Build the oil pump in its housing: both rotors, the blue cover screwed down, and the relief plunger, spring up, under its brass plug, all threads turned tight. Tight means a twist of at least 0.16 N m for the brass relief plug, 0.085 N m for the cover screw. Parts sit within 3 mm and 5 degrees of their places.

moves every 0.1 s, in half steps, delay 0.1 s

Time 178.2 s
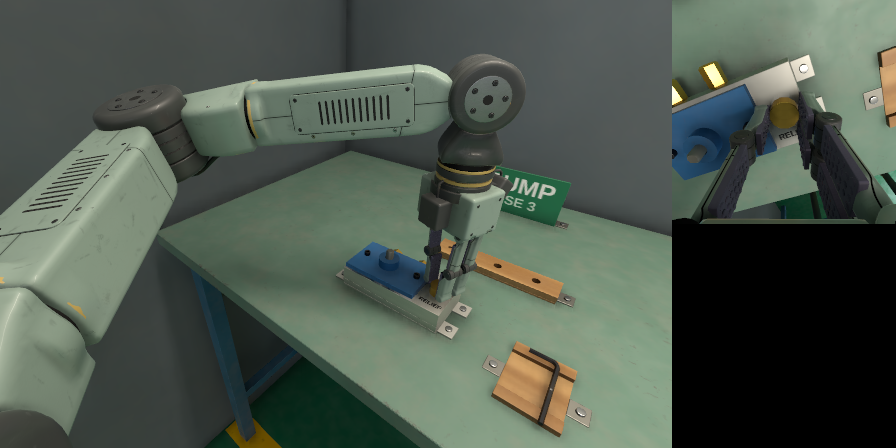C532 R536578338500600500528500404025e447530345

R500498500500608500500e502498500
R500498500500610500500e500490498
R500498500500604500500
R500498500500578500500
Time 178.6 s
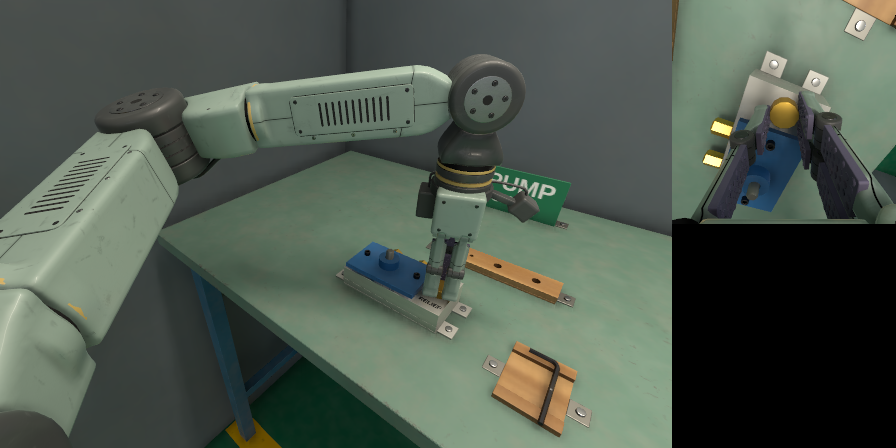C532 R536578338500600500452500413025e447531345

R500498500500550500500
R500498500500526500500
R500498500500510500500
hold
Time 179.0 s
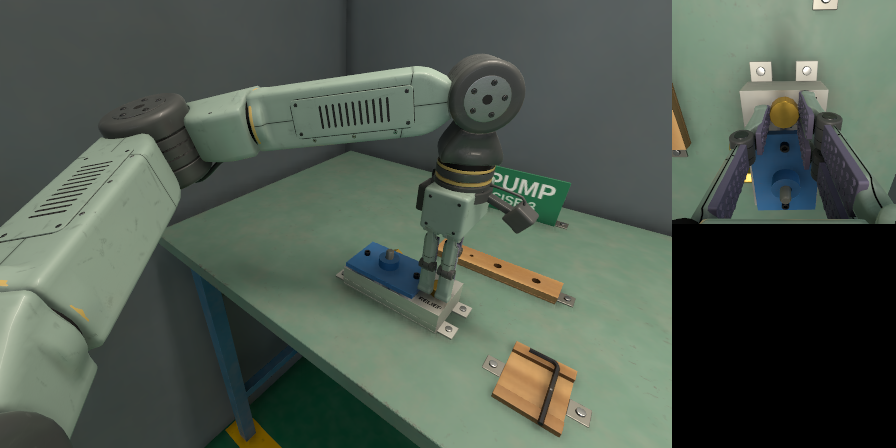C532 R536578338500600500433500426025e447532345

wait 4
R500496500
hold
hold
R500496500500502500510
R500496500500502500508
hold
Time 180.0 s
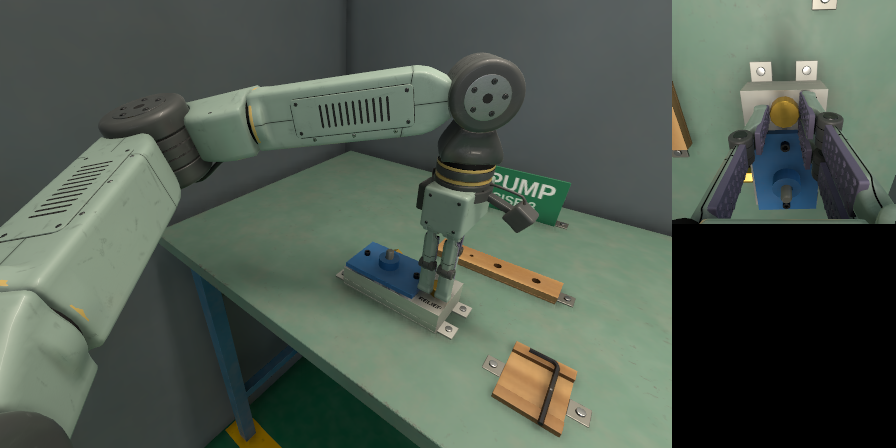C532 R536577338500600500433500426033e447531345

hold
R500488500e502486498
R500466498e499456492
R500448498505500495500e490444487
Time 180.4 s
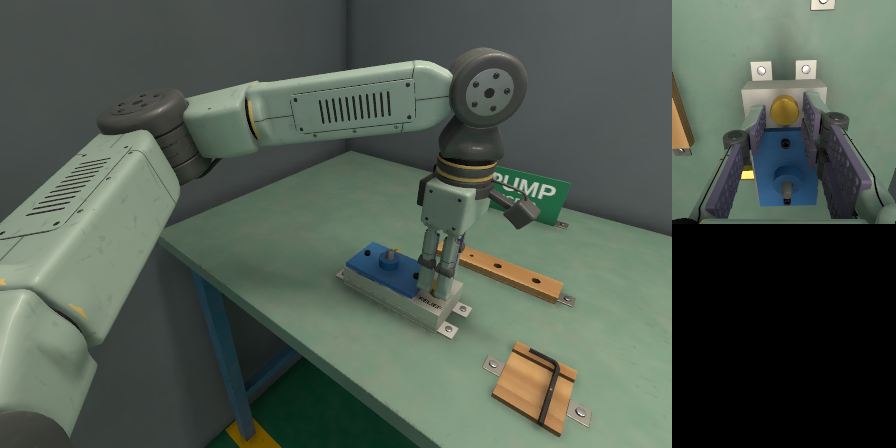C532 R537574338500600500432500426033e447527344

R498444498512500488500e474456488
R495448497519500481500
R495450497521500479500
R495454495521500479500
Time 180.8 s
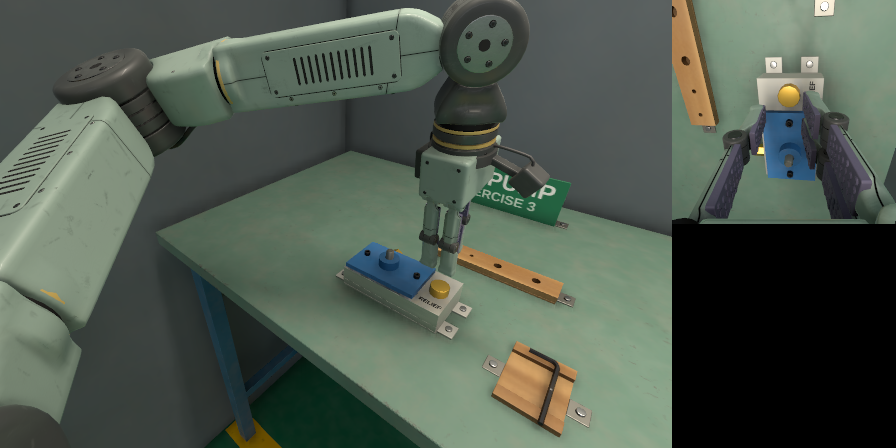C532 R536563337512598512433517427033e440519342

R497454494523500476500e458494490
R495454493523500476500e463506494
R493456493521500479500e467504493
R491462491519500481500
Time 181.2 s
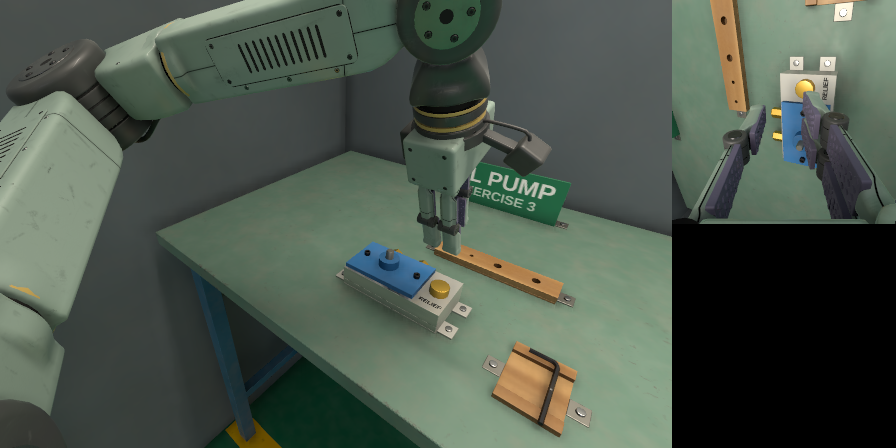C532 R535553336529591529438540432033e432519340

R491472491516500483500
R491482491510500488500
R493492493505500495500
R495498497504500497500
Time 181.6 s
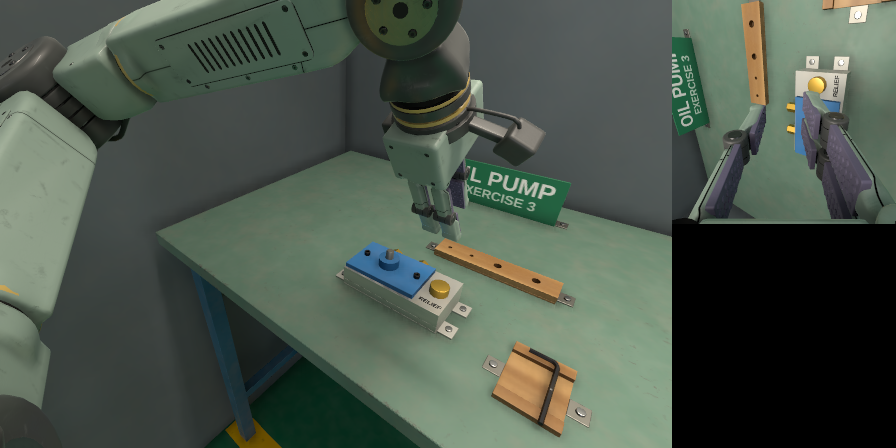C532 R533548334536586536443551436033e427518338

hold
hold
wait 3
R500502500
hold
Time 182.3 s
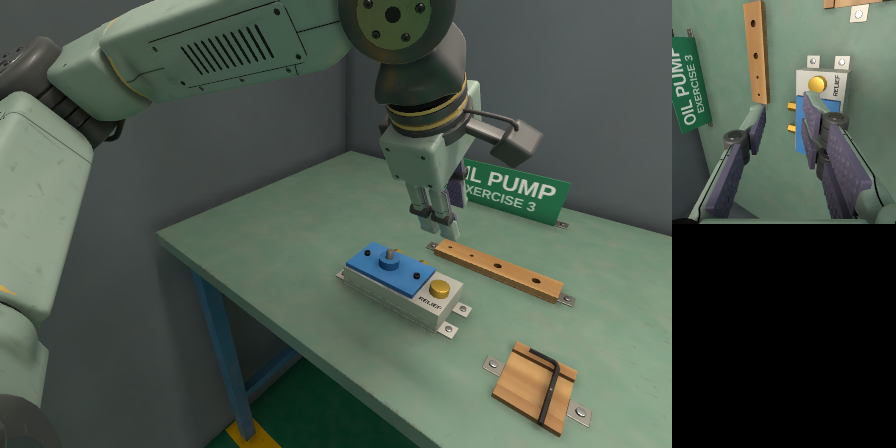C532 R532548334537585537443552437033e426518338

hold
hold
hold
hold
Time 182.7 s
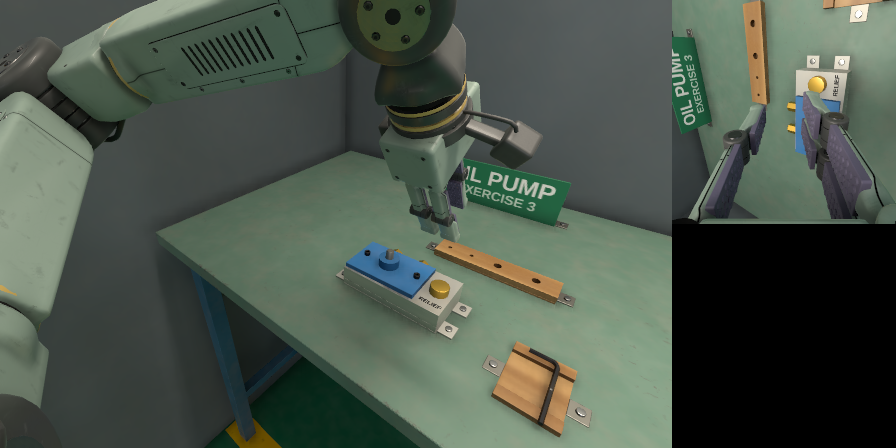C532 R532548334537585537443552437033e426519338

hold
hold
hold
hold
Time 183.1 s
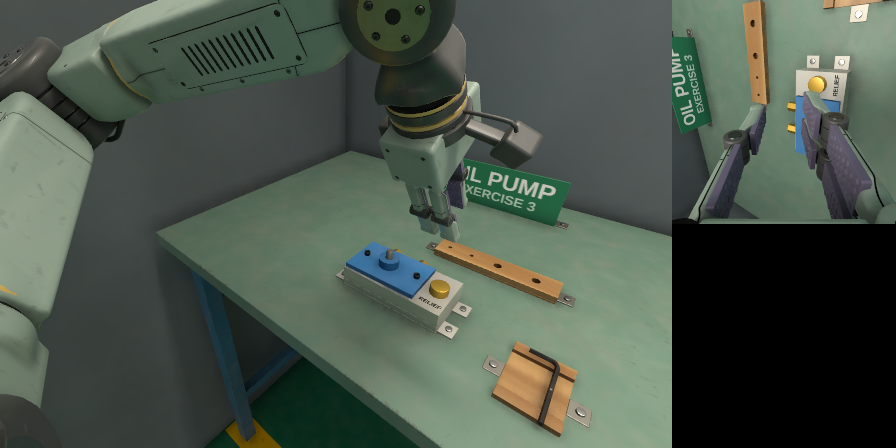C532 R532548334537585537443552437033e426519338

done
